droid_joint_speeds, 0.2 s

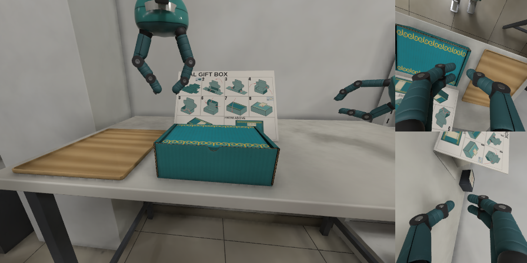R joints 58 75 -36 66 141 -41 -69, 688 -398 139, 72 59 -37, 29 23 93, 24, tips 0 -21 145, 12 20 146, -12 20 146. L joints 125 56 -89 97 111 -84 -10, 489 96 193, 0 0 -100, -25 97 0, 19, tips 0 19 146, 12 -18 146, -12 -18 146. Torso joints 433. Base. Head 5 18. Camera 196 9 193, 95 9 -30, 9 -100 0

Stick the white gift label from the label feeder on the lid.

[0.09, -0.10, -0.04, -0.17, -0.03, -0.08, -0.03, 0.81, 0.000, 0.000, 0.000, 0.000, 0.000, 0.000, 0.000, 0.000, 0.000, -0.03, -0.06, -0.01, -0.13, 0.00, -0.01, -0.07, 0.84, 0.000, 0.000, 0.000, 0.000, 0.000, 0.000, 0.000, 0.000, 0.000, 0.000, 0.079, -0.026, 0.09, 0.00, 0.00]
